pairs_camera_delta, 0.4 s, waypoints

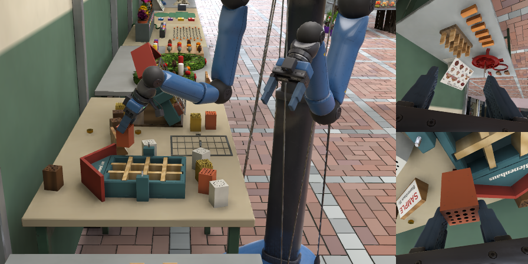R -263 -21 1743, -50 74 44, -27 35 -90, 48. L 217 -82 1302, -45 85 -27, 79 24 -56, 72. Base. Camera 797, 2 -93 -36

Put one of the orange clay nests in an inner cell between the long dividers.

R: position x=+45 y=+48 z=-78 rotation rx=-0.1 ry=-13.0 rz=-5.0 grip=-10 | L: position x=-1 y=+0 z=+0 | base forward=+0 left=+0 turn_left=+0.0
